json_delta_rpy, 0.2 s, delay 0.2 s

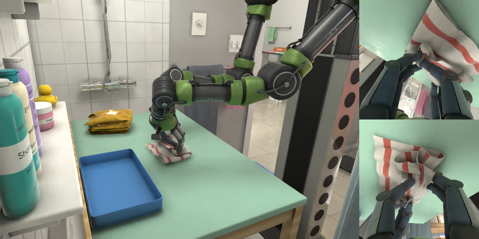R 533 -127 834, -12 19 -97, -88 -48 2, 16, tips 0 -17 145, 12 17 147, -12 16 147. L 538 -42 844, -52 -2 -85, 52 -80 -30, 0, tips 0 9 144, 12 -3 146, -12 2 145. Base. Camera 890 697 1238, -41 -85 -34, -91 42 3

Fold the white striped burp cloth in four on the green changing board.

{"right": {"position": {"x": 2.0, "y": -0.6, "z": 0.4}, "grip": 0.02, "thumb": {"thumb_x": 0.0, "thumb_y": 2.9, "thumb_z": 0.0}, "index": {"index_x": 0.0, "index_y": -2.6, "index_z": 0.1}, "middle": {"middle_x": 0.0, "middle_y": -2.7, "middle_z": 0.0}}}
